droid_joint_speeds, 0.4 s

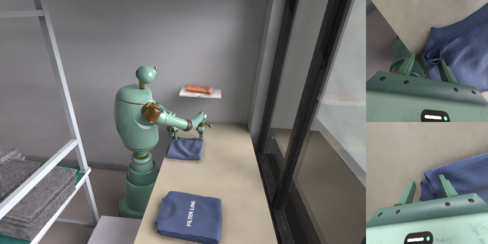R joints 62 -1 -64 47 80 -111 -65, 542 -65 825, -4 -13 -99, -60 -79 13, 60. L joints 46 27 -80 116 77 -106 -46, 318 48 823, 4 -13 -99, 30 -94 13, 59. Torso joints 361. Base. Camera -289 -1525 1877, 36 81 -47, 91 -40 1

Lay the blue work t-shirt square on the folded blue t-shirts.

[-0.02, 0.00, -0.02, 0.02, -0.02, 0.02, -0.12, 0.45, 0.01, 0.00, 0.00, -0.02, 0.00, 0.01, -0.06, 0.46, 0.000, 0.000, 0.000, 0.000]
